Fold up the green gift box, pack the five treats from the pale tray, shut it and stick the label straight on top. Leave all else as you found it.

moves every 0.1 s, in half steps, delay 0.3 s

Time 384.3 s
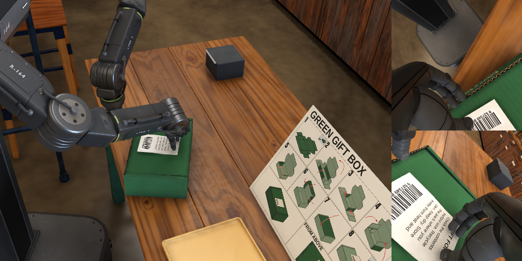C540 R488722495507600500506500600024t513521604i520558605m505558605r492534556l482533550e435650428 L458715499566575503575434506022t513478604i520443605m505444605r491466555l482468550e457632559

L509488545477420534500
L511488547473420531500
Rt499497501 L515490548470420528500e461502598
Ri501503501 L516492548466420524500
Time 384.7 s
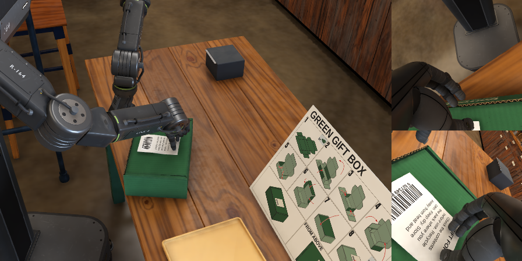C540 R488722495507600500506500600024t512521604i520558605m505558605r492534556l482533550e434650428 L457713506543588520575453546025t513479604i520442605m505442605r491466555l482468550e455633571

L520494549463420519500
Rt499497500 L522494550462422515500
L532500543463428511500
Ri500504501 L542506533470438508500
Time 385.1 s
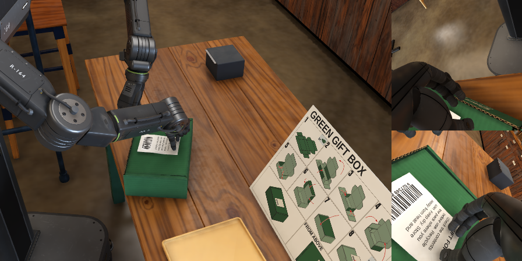C540 R488722495507600499506500600024t513521605i520558605m505558605r492534556l482533550e435650428 L459711514518597518551475583025t513479604i520442605m505442605r491466555l482468550e448634587

L559518519476454505500
L577530502
Ri501505501 L580538490494488501500
L564536487
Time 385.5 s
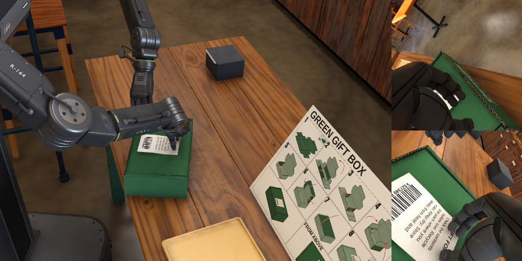C540 R488722495507600500506500600025t512520605i520557605m505558605r492534556l482533550e435650428 L464711521508600503514496599025t513479604i520442605m505442605r491466555l482468550e438635601

Ri501506501 L537532489
L515528495
Ri500506501 L505526497
L500526500
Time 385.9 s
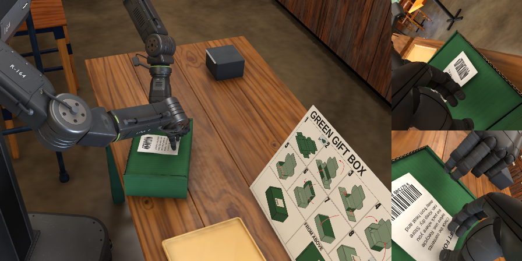C540 R488722495507600500506500600025t513520604i520557605m505558605r492534556l482533550e435650428 L476717520506600499506500600025t513479604i520442605m505442605r491466555l482468550e439639597

L498520500
L498512500
hold
Ri501506501 L500502500
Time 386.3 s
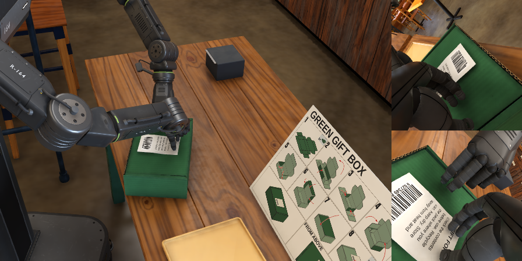C540 R488722495507600500506500600025t512521604i520557605m505558605r492534556l482533550e435650428 L477722519507600499506500600025t513479604i520442605m505442605r491466555l482468550e439642594

hold
Ri501507501
hold
L500506500
L500508500t499500501
Li500499501
L500508500
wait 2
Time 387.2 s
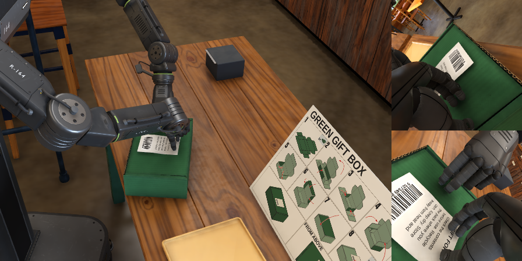C540 R488722495507600500506500600025t512521604i520558605m505558605r492534556l482533550e435650428 L477722519507600499506500600025t513480604i520443605m505442605r491466555l482468550e439642593

R498506500t500497501
R490506500
R482506500
R471506500t501497500 Lt499500499i500498500
R463506500t502498500 Lt498500499
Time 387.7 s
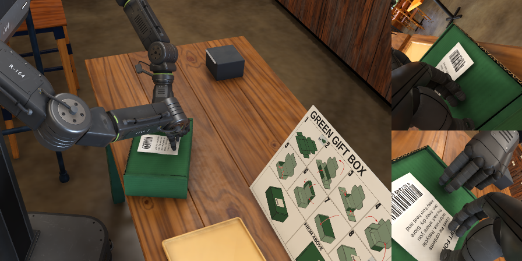C540 R488722495507600500506500600025t512520605i520559605m505558605r492534556l482533550e435650428 L477722519507600500506500600025t513479605i520443605m505442605r491466555l482468550e439642593

R459508502t502499500i501502501
R457508501t502501500i501501501 Lt498499500
R457508501t501502500i501500501
R457508501t500502500i501499500 Li499497501
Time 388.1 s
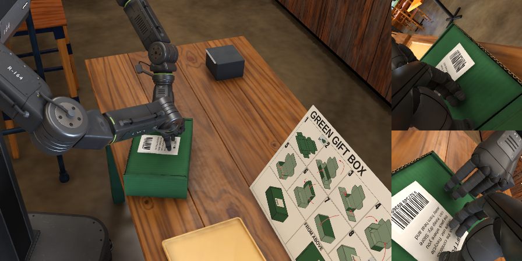C540 R484722496508600500506500600030t512518605i520562606m505558605r492534556l482533550e433650425 L477722519507600499506500600025t513480604i520443605m505442605r491466555l482468550e439642593

R457508501t499502500i501499500
R457508501i501498500
R455508501i501499500
R454508503i501499499 Li500497501m500498501
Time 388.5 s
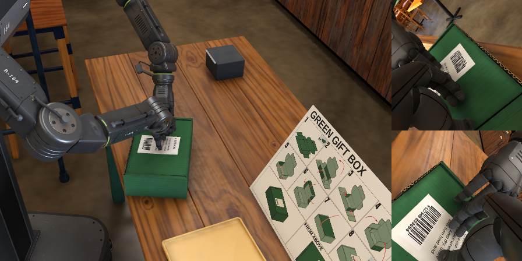C540 R478722496508600500507499600028t513519605i520561606m505558605r492534556l482533550e431651421 L477722519506600499506500600025t513480604i520443605m505442605r491466555l482468550e439642593

R457508501i501500499
R459508500
R469506500 Li501497501
hold
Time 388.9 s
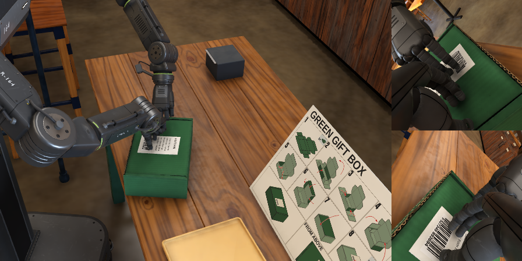C540 R471723496508600500506500600025t512520605i520558605m505558605r492534556l482533550e428652418 L477722519506600499506500600025t512479604i519443605m505442605r491466555l482468550e439642593

Rt504500500
Rt505499500i500500501
R496508499t506499500 Li500496500
hold
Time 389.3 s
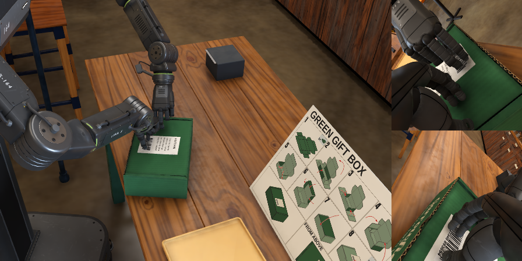C540 R467723497508600499506500600025t509521605i521558605m505558605r492534556l482533550e426652416 L477722519506600499506501600025t513480604i520443605m505442606r491466555l482468550e439642593

Lt499499500m500501499
Ri500502501 Li500497501
R495492495m500501500 L498492502t499500501i500496501m501500500e503490505
R492466488500502500500i500503501 L493466505498498500500m500499500e504474521
